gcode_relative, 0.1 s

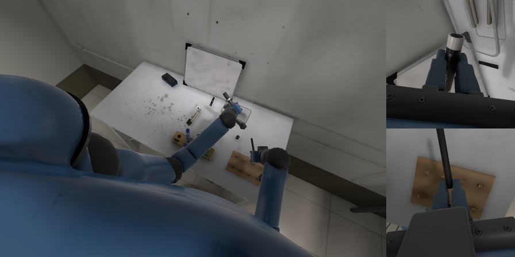R 442 -149 871, 34 11 -93, 35 -94 2, 9. L 667 30 901, 83 -2 -56, -44 60 -67, 19. Base. Camera 90 26 1604, 45 20 -87, 40 -92 0

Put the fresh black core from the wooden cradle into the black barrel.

T1 G91 G1 X14.7 Y3.8 Z8.1 A-0.5 B0.5 C4.2 S7.8
T2 G91 G1 X-1.5 Y-1.8 Z0.9 A-3.9 B0.8 C-1.4 S0.0
